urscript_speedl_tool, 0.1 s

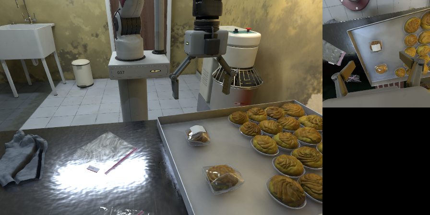R 118 247 495, 2 100 -9, 98 0 20, 144. Camera 1162, 0 50 86, 100 0 0

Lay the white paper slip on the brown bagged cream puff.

halt
